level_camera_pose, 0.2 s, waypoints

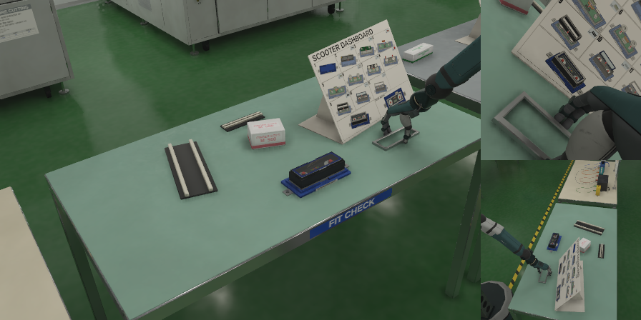R 442 857 1376, 0 100 0, -57 0 82, 56, tips 15 11 125, 24 82 126, 6 81 125. Base. Camera 871, -4 56 83, 100 7 0
R611714594500600500443500582056t500500500i500500500m500500500 B500500500

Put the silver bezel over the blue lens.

R611714594500600499443501582040t500504500i500497500m500500501
